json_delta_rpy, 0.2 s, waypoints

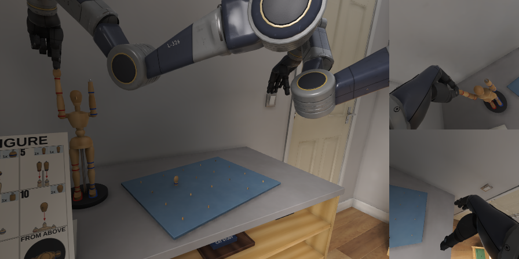R 505 -66 369, 0 0 -100, 100 0 0, 96, tips 15 -12 123, 21 106 124, 4 106 125, -13 107 122, -28 104 102. L 434 678 425, 2 1 -100, -94 -33 -2, 0, tips 14 -43 124, 17 -51 125, 6 -44 67, -10 -41 60, -22 -41 55. Base. Camera -250 414 394, 95 -20 -22, -19 -98 4

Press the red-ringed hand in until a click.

{"right": {"position": {"x": 1.4, "y": 2.0, "z": -0.4}, "rotation": {"roll": -0.1, "pitch": 0.1, "yaw": 0.0}}, "left": {"position": {"x": 0.4, "y": 1.1, "z": -11.9}, "rotation": {"roll": -0.7, "pitch": 0.7, "yaw": 0.0}, "thumb": {"thumb_x": 1.6, "thumb_y": -6.7, "thumb_z": -2.0}, "index": {"index_x": 1.1, "index_y": 7.3, "index_z": -2.7}, "middle": {"middle_x": 0.0, "middle_y": 0.0, "middle_z": -0.6}, "ring": {"ring_x": -0.1, "ring_y": 0.3, "ring_z": 0.0}, "little": {"little_x": 0.4, "little_y": 0.0, "little_z": 0.0}}, "base": {"forward": 0.1, "left": 0.1, "turn_left": 0.0}}
